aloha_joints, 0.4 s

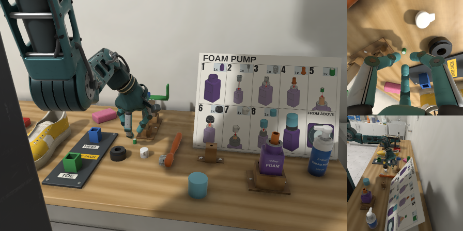R joints -12 7 82 -36 -67 -103, 483 35 54, 14 9 -99, -59 81 0, 23, tips 0 -20 153, 17 10 153, -17 10 153. Torso joints 840. Base. Camera -249 -270 482, 88 21 -44, 23 -97 -1
[-0.211, 0.119, 1.439, -0.624, -1.173, -1.792, 0.16, 0.000, -0.020, 0.153, 0.017, 0.010, 0.153, -0.017, 0.010, 0.153, 0.840, 0.000, 0.000, 0.000]

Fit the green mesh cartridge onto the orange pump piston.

[-0.207, 0.120, 1.427, -0.621, -1.160, -1.782, 0.16, 0.000, -0.020, 0.153, 0.018, 0.010, 0.153, -0.017, 0.010, 0.153, 0.840, 0.000, 0.000, 0.000]
